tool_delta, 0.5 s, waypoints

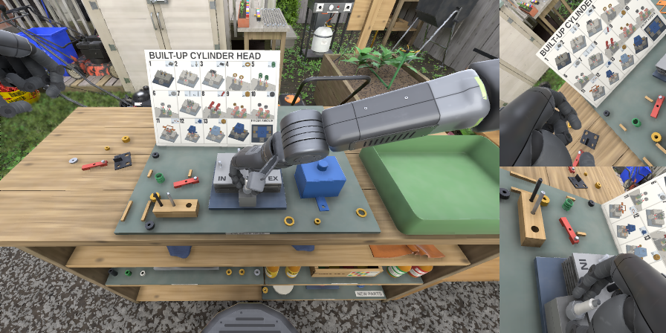R -5 404 308, 1 100 0, -79 0 62, 27, tips 15 26 124, 24 68 125, 6 68 125, -10 40 66, -22 40 58. L -332 174 295, -1 100 -1, -26 -1 -97, 17, tips 17 -24 106, 17 -70 108, 6 -44 74, -10 -40 66, -22 -39 59. Base. Head 0 45. Camera 495, 0 73 68, 100 0 0

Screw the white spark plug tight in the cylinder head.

R500502500500500428501t500500500i500500500m500500500r500500500l500499501 L499500501500500500501t500500500i500500500m500500500r500500500l500500500 B500500500
